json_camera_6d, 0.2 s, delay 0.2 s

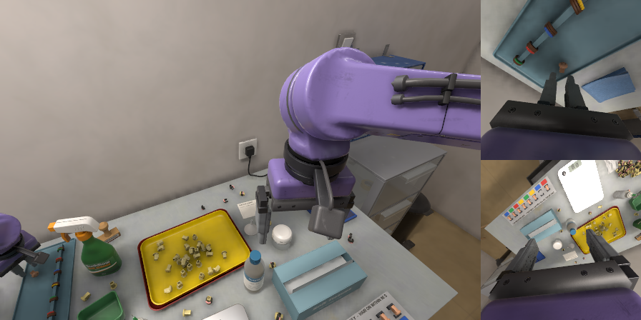R 85 107 346, 0 80 60, -100 4 -6, 94. L -608 303 639, -28 70 66, -38 55 -74, 20. Base. Camera 669, 0 -80 -60
{"right": {"position": [0.085, 0.107, 0.346], "rotation": [0.071, 0.602, -0.795, -0.997, 0.043, -0.057], "gripper": 0.094}, "left": {"position": [-0.608, 0.303, 0.639], "rotation": [0.884, 0.455, -0.109, -0.377, 0.555, -0.742], "gripper": 0.020}, "base": [0.000, 0.000, 0.000]}

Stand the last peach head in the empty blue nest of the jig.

{"right": {"position": [0.085, 0.107, 0.346], "rotation": [0.071, 0.602, -0.795, -0.997, 0.043, -0.057], "gripper": 0.094}, "left": {"position": [-0.606, 0.316, 0.649], "rotation": [0.884, 0.455, -0.109, -0.377, 0.554, -0.742], "gripper": 0.020}, "base": [0.000, 0.000, 0.000]}
